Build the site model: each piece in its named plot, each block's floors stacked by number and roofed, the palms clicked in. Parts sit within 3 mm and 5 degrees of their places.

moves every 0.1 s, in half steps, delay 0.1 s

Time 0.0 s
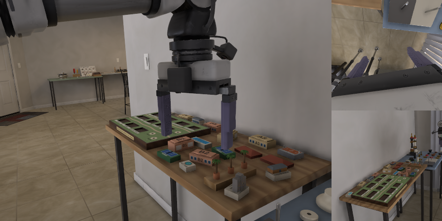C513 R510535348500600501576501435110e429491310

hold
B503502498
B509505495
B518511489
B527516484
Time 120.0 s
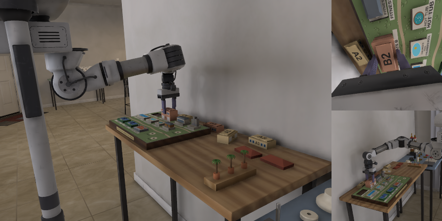C513 R502574570500600501414500450049e505502480

hold
hold
hold
R500494500
R500482500
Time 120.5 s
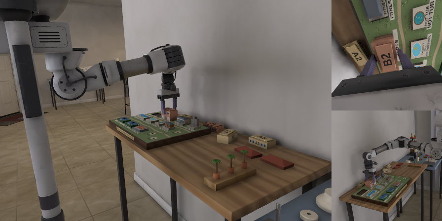C513 R502574570500600500414500450059e505502480

R501466498
R501452498
R509454494498492499540e496472495
R522468484496480499500
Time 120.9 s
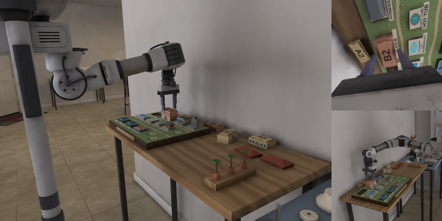C513 R502568570500600501414500450059e505499480

R540486473497464498500
R558496459497448498500
R571500448495436496500e511500458
R579500444495428494500
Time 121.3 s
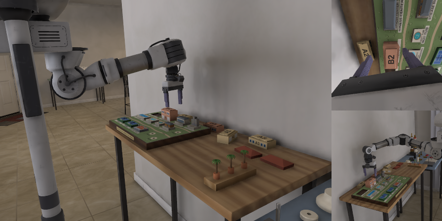C513 R510563564502600498430500429092e506498475

R580500443496426492500
R580500443498426493500
R579504444498426493500e509508444
R581512445499426492500e507510443
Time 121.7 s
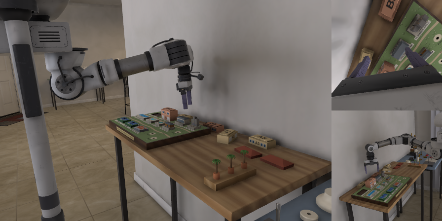C513 R528563552508600499477500403099e509499463

R581526445502426491500e507518440
R579542444502428494500e505528439
R569552451502436494500
R553554462502448494500
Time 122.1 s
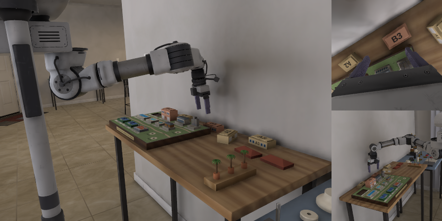C513 R545569540513599505532501405099e510503451

R536542475501466496500
R518524486500482497500
R506510495
R500504500
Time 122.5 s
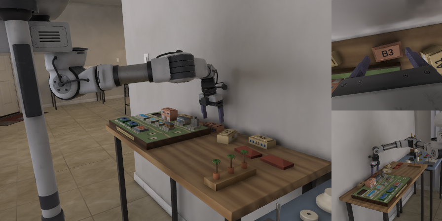C513 R554578534514599510557501418099e511510445

hold
hold
R500500500
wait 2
R500504500
R500508500
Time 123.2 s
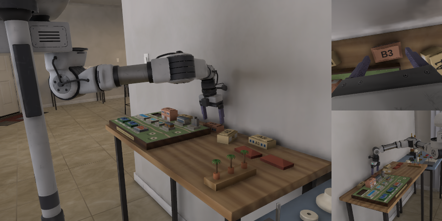C513 R554578534514599510557500418099e511510445

R500518500
R500526500
R500532500e500512500
R500530500e500508503
